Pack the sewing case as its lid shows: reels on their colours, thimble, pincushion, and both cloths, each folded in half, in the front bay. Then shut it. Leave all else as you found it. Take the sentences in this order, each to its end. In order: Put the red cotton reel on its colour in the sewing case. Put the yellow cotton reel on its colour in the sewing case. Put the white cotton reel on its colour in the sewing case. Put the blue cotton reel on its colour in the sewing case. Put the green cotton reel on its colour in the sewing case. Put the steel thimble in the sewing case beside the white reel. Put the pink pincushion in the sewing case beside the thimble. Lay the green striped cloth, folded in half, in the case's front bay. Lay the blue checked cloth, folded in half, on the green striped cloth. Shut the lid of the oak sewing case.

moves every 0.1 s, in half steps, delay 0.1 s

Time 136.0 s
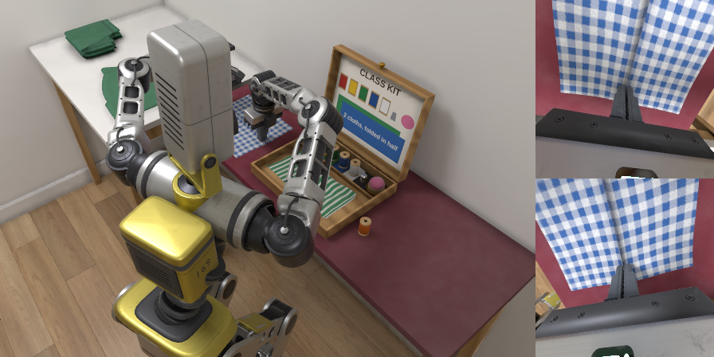C545 R489727531492599510580500559002e526657463 L459727571507599491420501440002e403666527

R501482496 L500482494
R499456493 L497456492
R496424490 L494424489e491466492
R493408487500498500500 L491410486e494456489
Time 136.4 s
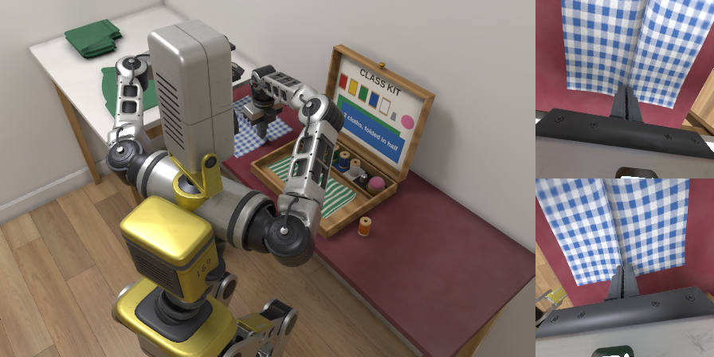C545 R489720530493599509580500559002e526654462 L459720570507599491420500440002e402664527

R493402487 L490402487499498501500
R493402487 L491402486
R497404483 L496404482
R503410472 L501408470499498501500
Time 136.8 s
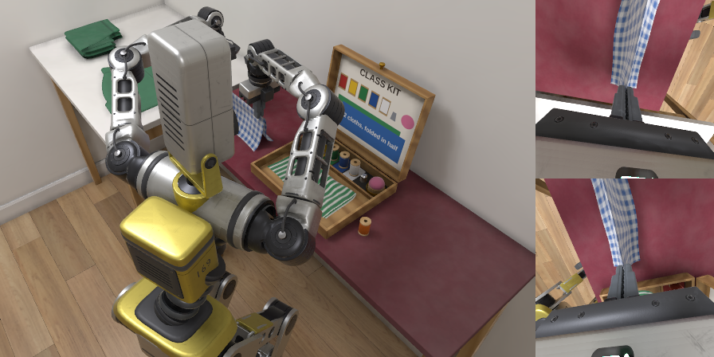C545 R487702528492599510580500560002e525645458 L457702567507599491420500440002e401656524

R515426453499498501500 L514426452497498503500
R531448435497498503500 L529448433497500503500
R542472420494500506500 L542472420497500506500e506472489
R547490415494500506500 L547490415496500507500e511476491
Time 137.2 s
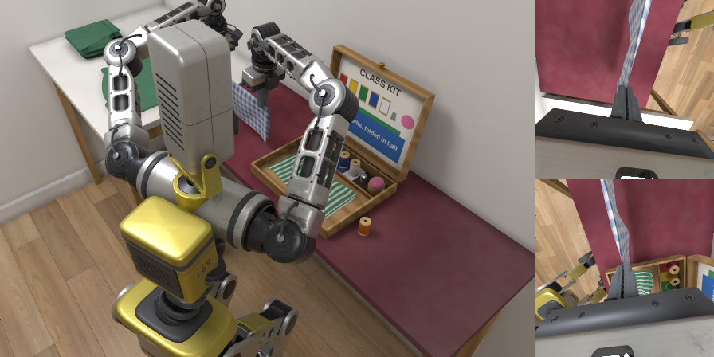C545 R492685516491599509579502561002e531636450 L461685555505599489421498439002e401649521

R549498413494500506500 L550498415494500506500e517484494
R549502413494500506500e567488429 L550500415494500503500e520486494
R549502413494500506500 L549500413496500504500
R552500413494500506500 L549500413496500504500
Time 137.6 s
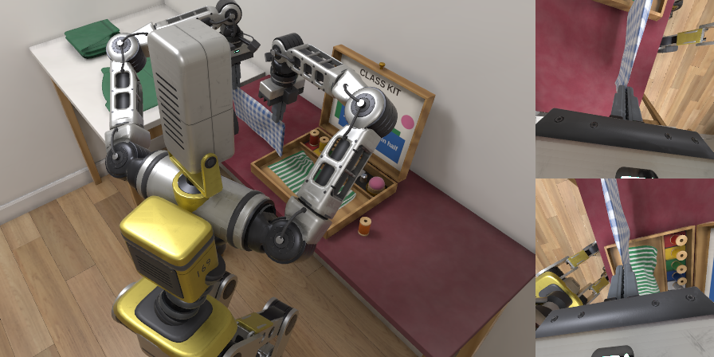C545 R502684497487599506579507561002e547632435 L472684536501599486421493439002e404644520

R550502415494500506500 L550500415494500506500
R549502413493500504500 L550500415494500506500
R549500413493500504500e546514419 L549502413496500504500e544480487
R550500415496500504500e543520413 L547502415496500504500e547478484
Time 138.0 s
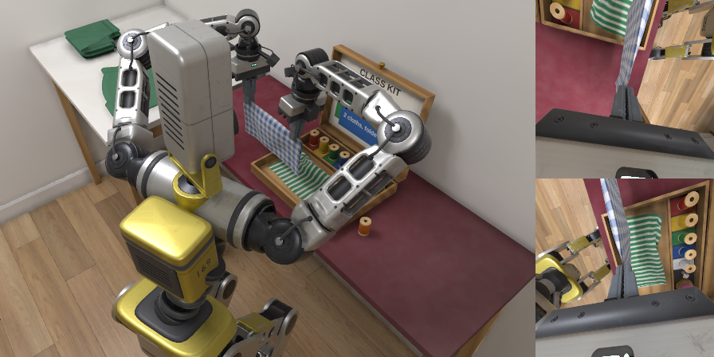C545 R513684478483598502579513560002e560634419 L483684518497599483421487439002e413641518

R550500415496500504500e540528413 L549500413496500504500e551482483
R550500415494498506500e536534415 L550500415494500503500e555484481
R546500419494498506500 L545500420494500503500
R539500429496500504500 L540500430496500504500
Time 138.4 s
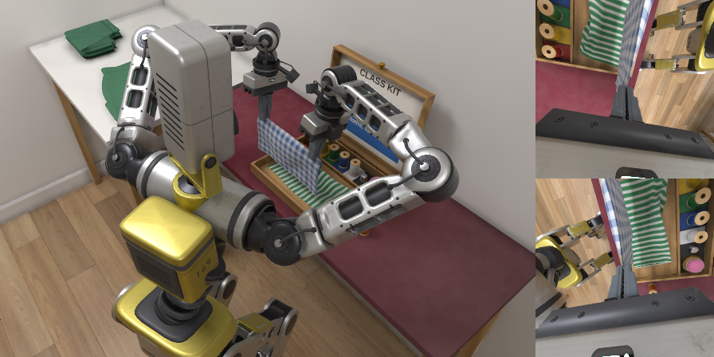C545 R524684459479598500578517560002e569640399 L494684499494598480422483440002e424637514

R528502449496500501500 L529500450
R518502470 L518500470497500503500
R507500487497500500500 L506500489
hold
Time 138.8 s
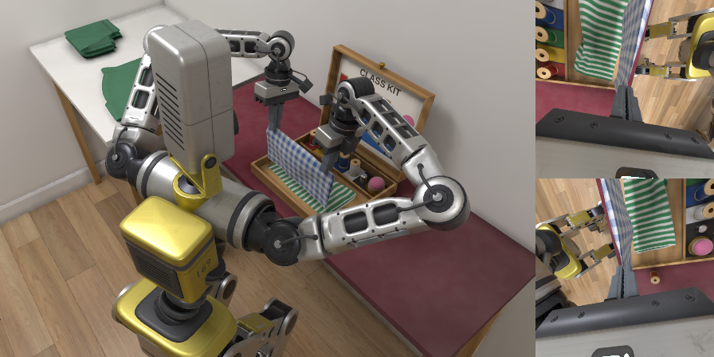C545 R529684450477597498578519560002e573646388 L499684489491597479422480440002e432635511

hold
L500500500
R499504499 L499504499
R490522493 L489522492
R484540487 L482540487
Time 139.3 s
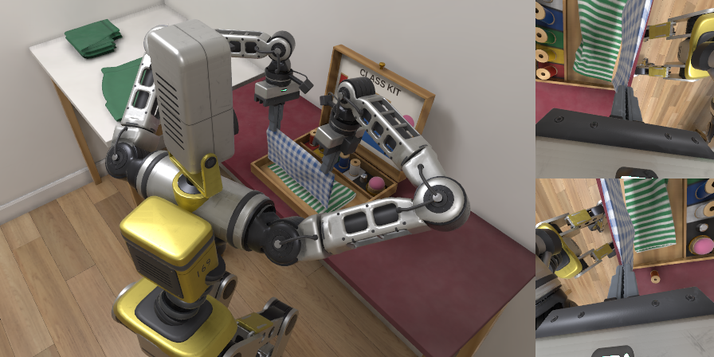C545 R529685449477597497578520560002e573646388 L499685489491597478422480440002e432635511

R486550489 L486552489501500499500
R494554497501500499500e506514491 L496554496501500496500e493510510
R514552511504500496500e506512497 L514550511503500494500
R528544522506500494500 L530544524506500494500
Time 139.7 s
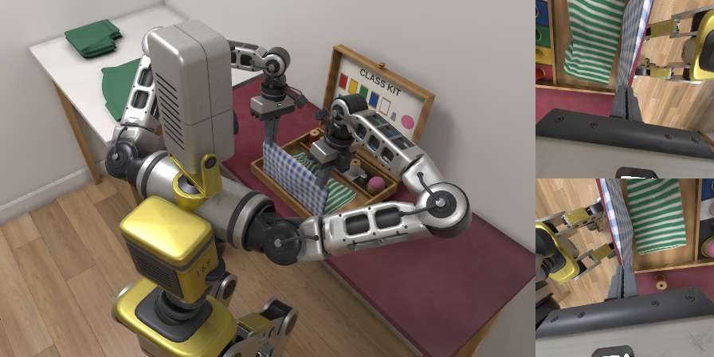C545 R527695448478597497578519560002e574650387 L496695487493598479422481440002e430638514

R536542527507500493500 L537544528506500494500
R537542528507500493500 L537544528504500493500
R537542528506500491500 L536542529506500491500
R537544528504500493500 L536542529507500493500
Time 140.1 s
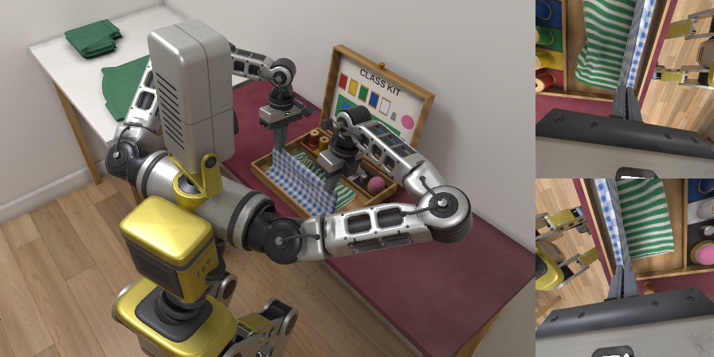C545 R534704453482598502579513560002e576653388 L503705493497598482421487440002e435642515

R537542528507500493500 L537542528507500493500
R537542528507500493500 L537542528506500491500
R537542528506500491500e503506511 L537544528506500491500
R536542527504500493500 L534542528504500493500
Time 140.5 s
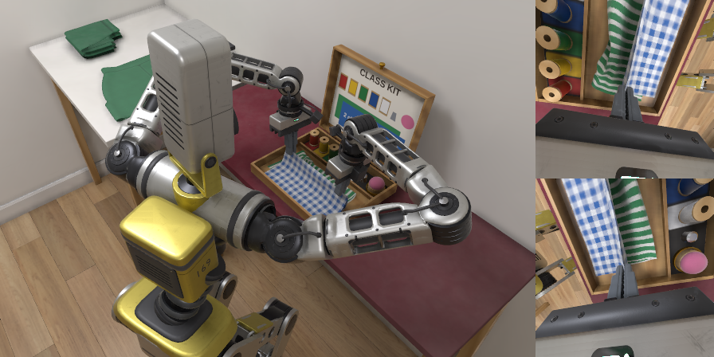C545 R542714459488599506579506561002e577657390 L511714499502599487421494439002e440647516

R530534524506500494500 L530536524506500494500
R524526518504500496500 L524526518504500496500
R513514510 L513514510503500497500
hold
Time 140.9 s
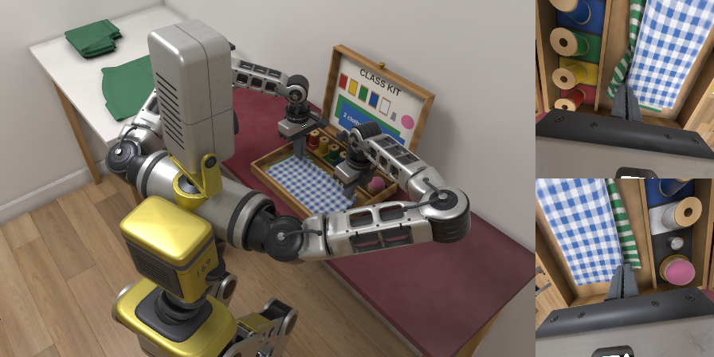C545 R548721464492599509579501561002e578658392 L518722504506599490421499439002e444652516

R500500500501500499500
hold
hold
R500500500500500500516
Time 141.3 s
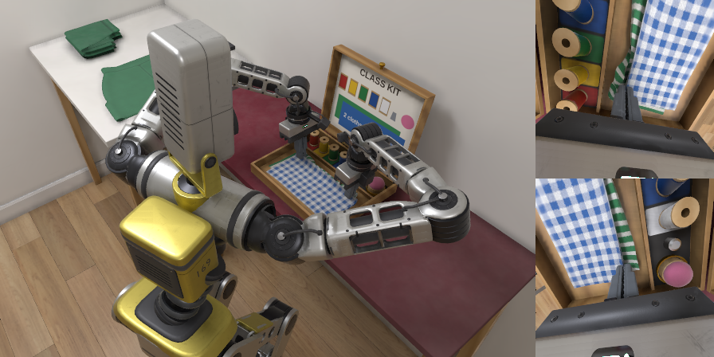C545 R549722465493599510579500561002e578658392 L518722504507599491421500439002e444652516

hold
hold
hold
R500492500
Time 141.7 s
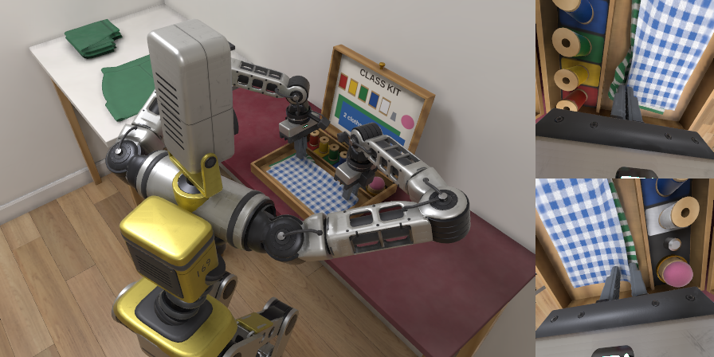C545 R549722465493599510579500561018e578658392 L518722504507599491421500439002e444652516

R500468500
R500438500499498499522
R500414506500490494500
R499406513498482490500e483454517
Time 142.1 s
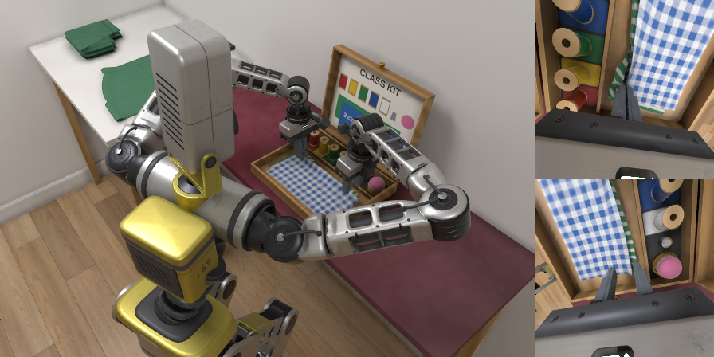C545 R549713465493599509578499562040e577656392 L518722504507599491421500439002e444652516

R499416518497474486500e482452524
R500432523497470483500e480458531 L500500500500500500516
R500444523497468483500
R502446524497468483500 L500494500
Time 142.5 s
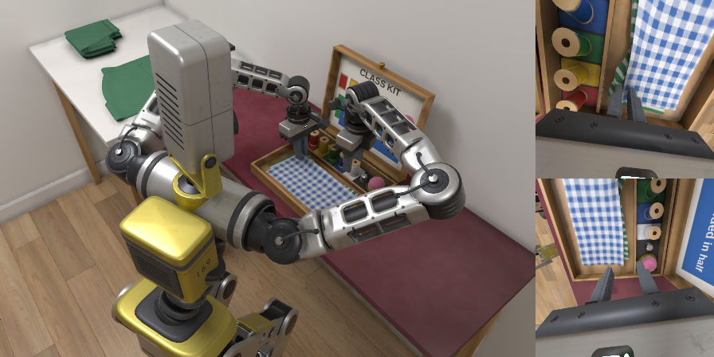C545 R549696469503600508564493576040e573647397 L518722504507599491421500439018e444652516

R504448524497468483500 L500472500
R507450527497466483500 L499450501500500500522e491472492
R510452530498466482500 L489430509501502499500
R510452532498468482500 L475422520503504500500
